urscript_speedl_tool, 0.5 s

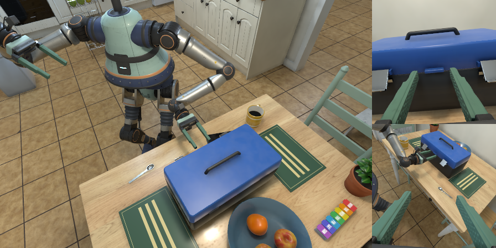R -493 407 615, 77 59 -25, -25 -9 -96, 80. L 25 703 479, 50 10 -86, -86 0 -51, 56. Camera 841, -4 77 64, 100 6 0

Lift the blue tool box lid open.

speedl(in_tool([0.000, 0.000, 0.000, 0.00, 0.00, 0.00]), a=5) # right
rq_move(0) # right
speedl(in_tool([0.001, 0.000, 0.044, 0.00, 0.00, 0.00]), a=5) # left
rq_move(77) # left
